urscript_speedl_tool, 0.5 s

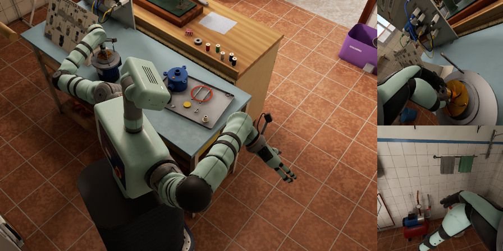R 315 958 598, 68 71 17, 26 -2 -96, 81, tips 13 -10 103, 18 89 104, 3 90 105. L -436 1245 1479, 0 100 -1, 27 -1 -96, 15, tips 13 -26 104, 21 -54 105, 5 -53 105. Base. Camera 1438, 1 79 62, 100 -1 0

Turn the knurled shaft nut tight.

speedl(in_tool([0.000, 0.000, 0.000, 0.00, 0.00, 0.00]), a=5) # right
rq_move(0) # right
set_thumb([0.000, 0.000, 0.000]) # right
set_index([0.000, 0.000, 0.000]) # right
set_middle([0.000, 0.000, 0.000]) # right
speedl(in_tool([0.000, 0.000, 0.000, 0.00, -0.01, 2.02]), a=5) # left
rq_move(253) # left
set_thumb([0.000, 0.002, 0.002]) # left
set_index([0.000, -0.001, 0.001]) # left
set_middle([0.000, 0.000, 0.000]) # left
set_base([0.000, 0.000, 0.000])
